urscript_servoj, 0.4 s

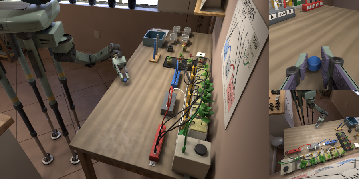R joints -80 52 77 138 82 63 25, 599 -139 44, 25 -89 -37, -96 -27 0, 22. Torso joints 585. Base. Camera 610 -1104 724, 4 78 -63, 100 -6 -1
servoj([-1.3994, 0.9018, 1.3432, 2.4144, 1.4256, 1.0969, 0.4306])
rq_move(207)
set_torso([0.585])
set_base([0.000, 0.000, 0.0000])

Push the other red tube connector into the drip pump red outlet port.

servoj([-1.4746, 0.8095, 1.4100, 2.4070, 1.4110, 1.0862, 0.5317])
rq_move(220)
set_base([0.000, 0.000, 0.0001])
